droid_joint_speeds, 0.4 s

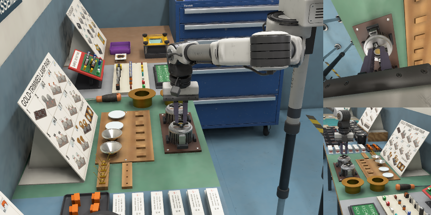R joints -67 107 96 136 82 74 28, 572 -4 95, 0 0 -100, 99 -10 0, 15. Torso joints 590. Base. Camera 766 1242 741, -10 -90 -43, -99 12 -2

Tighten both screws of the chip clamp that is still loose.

[-0.07, -0.01, 0.00, -0.01, 0.00, 0.00, -2.08, 0.87, -0.001, 0.000, 0.000, 0.000]
